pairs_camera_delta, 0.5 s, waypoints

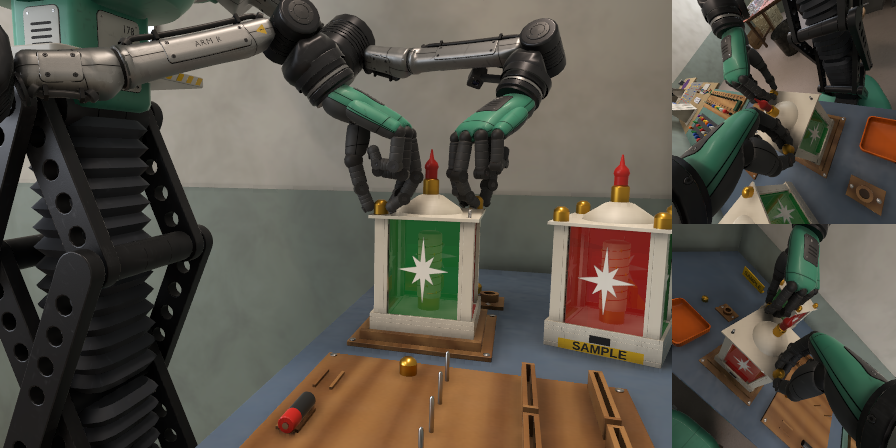R 54 -29 647, 1 99 14, 100 0 -9, 13, tips 15 32 125, 23 60 126, 7 60 126, -10 41 66, -21 39 59. L 186 -36 715, 1 99 14, 84 -8 53, 12, tips 15 -33 125, 24 -60 125, 7 -60 126, -10 -40 66, -22 -39 59. Base. Camera 1028, 0 -99 -13

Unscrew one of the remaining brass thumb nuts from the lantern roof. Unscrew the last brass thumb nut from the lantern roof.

R: position x=+0 y=+1 z=+0 rotation rx=-0.5 ry=-36.9 rz=-4.2 grip=-13 thumb thumb_x=+2 thumb_y=+15 thumb_z=-5 index index_x=-1 index_y=-6 index_z=-3 middle middle_x=-1 middle_y=-5 middle_z=-3 ring ring_x=+0 ring_y=+0 ring_z=-4 little little_x=+1 little_y=+1 little_z=-4 | L: position x=+0 y=+0 z=+0 rotation rx=-0.8 ry=-36.9 rz=-4.5 grip=-12 thumb thumb_x=+1 thumb_y=-14 thumb_z=-5 index index_x=-1 index_y=+5 index_z=-2 middle middle_x=-1 middle_y=+5 middle_z=-3 ring ring_x=+0 ring_y=+0 ring_z=-4 little little_x=+1 little_y=-1 little_z=-4 | base forward=+0 left=-1 turn_left=+0.0
